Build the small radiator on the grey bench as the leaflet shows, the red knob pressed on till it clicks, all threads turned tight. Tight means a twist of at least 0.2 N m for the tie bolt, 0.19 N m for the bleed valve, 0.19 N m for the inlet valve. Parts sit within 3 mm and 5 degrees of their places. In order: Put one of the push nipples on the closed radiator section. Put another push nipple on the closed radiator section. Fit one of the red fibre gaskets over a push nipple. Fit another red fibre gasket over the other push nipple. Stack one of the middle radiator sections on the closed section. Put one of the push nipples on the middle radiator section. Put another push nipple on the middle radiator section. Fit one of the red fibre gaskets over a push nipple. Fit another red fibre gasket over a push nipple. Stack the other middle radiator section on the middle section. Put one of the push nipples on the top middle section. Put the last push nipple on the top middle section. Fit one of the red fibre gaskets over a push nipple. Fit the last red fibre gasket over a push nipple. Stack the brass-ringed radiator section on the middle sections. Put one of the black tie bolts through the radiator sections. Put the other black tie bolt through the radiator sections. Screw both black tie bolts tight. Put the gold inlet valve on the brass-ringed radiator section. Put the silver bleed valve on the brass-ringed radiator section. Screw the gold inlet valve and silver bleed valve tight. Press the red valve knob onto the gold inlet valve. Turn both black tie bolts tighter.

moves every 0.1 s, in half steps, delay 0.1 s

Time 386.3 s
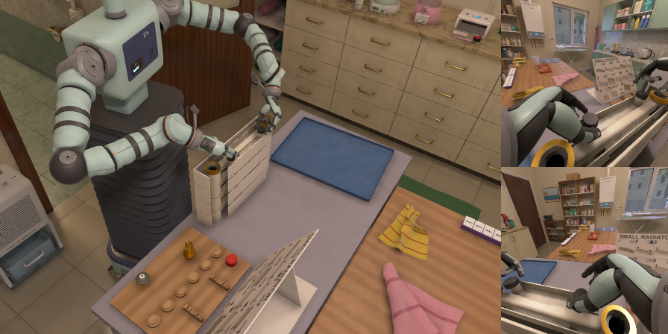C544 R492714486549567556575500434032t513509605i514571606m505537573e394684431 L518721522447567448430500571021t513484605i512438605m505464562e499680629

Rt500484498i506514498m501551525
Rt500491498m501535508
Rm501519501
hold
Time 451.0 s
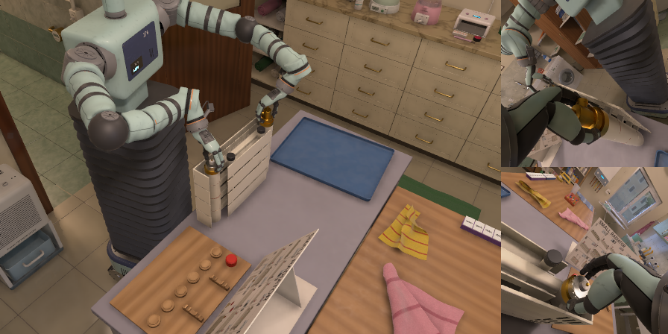C544 R479721477500600500563500422047t512509604i520569605m505569605e422658436 L522721537500600500586500552035t513484604i520436605m505438605e502673606

R499498504498480499500
R499496504500456500500
R497496503502432501500e437502473
R497496503500422500500
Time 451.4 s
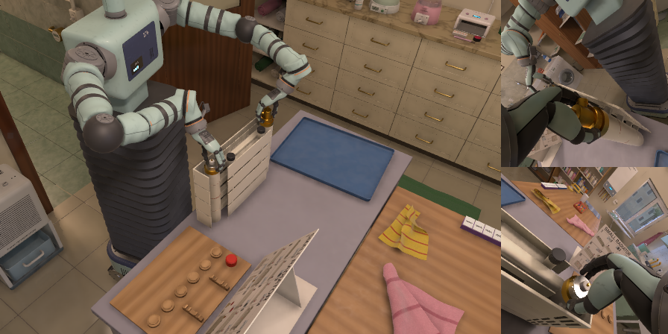C544 R479721477500600500576500435047t512509604i520569605m505569605e417660434 L522721537500600500586500551035t513484605i520436605m505438605e502673606

R497496503500424500500
R499496502501452498500
hold
R499496504500498500500
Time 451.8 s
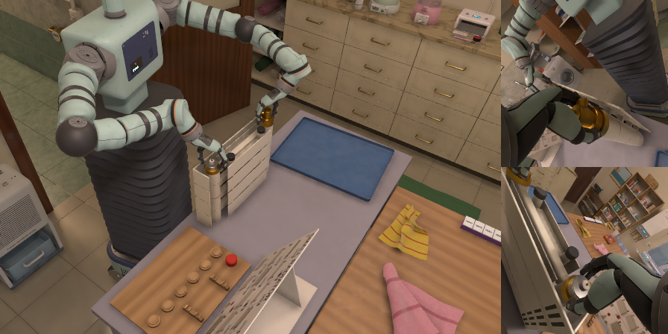C544 R479721477500600500598500479047t512509604i520569605m505569605e405658430 L522721537500600500586499552035t513484605i520436605m505438605e502673606

hold
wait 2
R499498504t500503500i500497500m500497500
Rt500509500i500492500m500491500
Rt500502500i500497500m500497500
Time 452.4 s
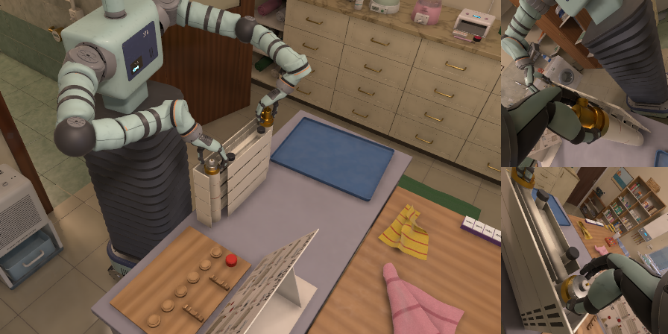C544 R478721477500600500598500480047t512510604i520569605m505569605e405658430 L522721537500600500586500552035t513484605i520436605m505438605e502673606

Rt501507500i500497500m500497500
Rt501512498i499496499m500495498
Rt502521495i499490498m500490497
R499496504500504500500
R501496504500526500500t501519495i499491498m500489497
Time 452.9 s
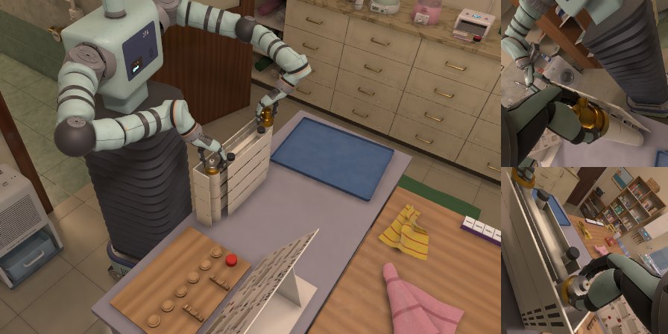C544 R478721477500600500598500480034t513517604i520563605m505564605e405658430 L522721537500600500586499552035t513484605i520436605m505438605e502673606

R501496504500548500500
R501496503500558500500t503519496
R499496502498560499500t507519496i499492499e558500523
R499496502498562499500
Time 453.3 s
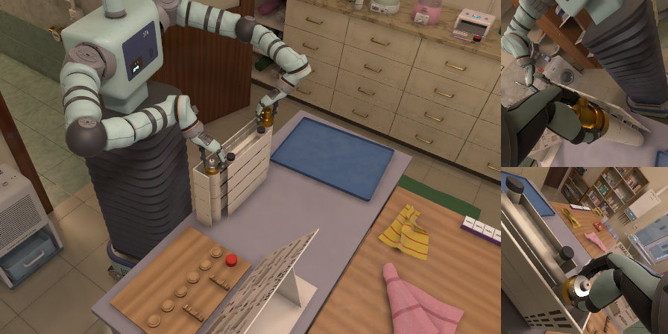C544 R479721477500600501588500452032t507517604i520561605m506564605e411660432 L522721537500600500586500552035t513484605i520436605m505438605e502673606

R499496504500558500500t512520496m498489497
R500496506500536500500t514520495 Lt498494499
R502496507 Lt498495499i500504500
Lt498496499m500503499
